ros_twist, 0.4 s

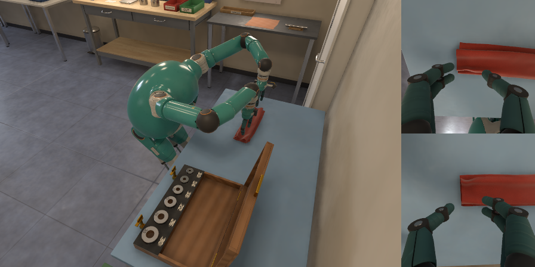R 489 -73 83, 0 1 -100, 3 100 1, 51, tips 0 -35 146, 12 33 147, -12 33 147. L 497 202 82, 0 0 -100, -2 -100 0, 51, tips 0 35 145, 12 -33 146, -12 -33 146. Base. Camera 651 -1062 931, -29 68 -67, 92 39 0

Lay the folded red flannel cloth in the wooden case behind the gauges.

right_twist: {linear: {x: -0.019, y: 0.004, z: -0.136}, angular: {x: 0.19, y: -0.01, z: 0.01}}
right_gripper: {position: 0.051}
right_thumb: {thumb_x: 0.000, thumb_y: 0.000, thumb_z: 0.000}
right_index: {index_x: 0.000, index_y: 0.000, index_z: 0.000}
right_middle: {middle_x: 0.000, middle_y: 0.000, middle_z: 0.000}
left_twist: {linear: {x: 0.014, y: 0.021, z: -0.138}, angular: {x: -0.19, y: -0.01, z: 0.01}}
left_gripper: {position: 0.051}
left_thumb: {thumb_x: 0.000, thumb_y: 0.000, thumb_z: 0.000}
left_index: {index_x: 0.000, index_y: 0.000, index_z: 0.000}
left_middle: {middle_x: 0.000, middle_y: 0.000, middle_z: 0.000}
cmd_vel: {linear: {x: 0.000, y: 0.000}, angular: {z: 0.000}}
